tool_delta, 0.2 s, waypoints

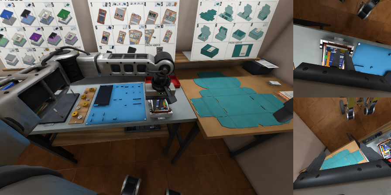R 317 161 98, 0 100 0, -97 0 26, 110. L 48 362 300, -2 100 -1, -100 -2 -8, 13. Base. Head 15 45. Camera 407, 0 71 71, 100 0 0

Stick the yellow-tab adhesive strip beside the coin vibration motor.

R500500500 L500500500500500501503 B500500500
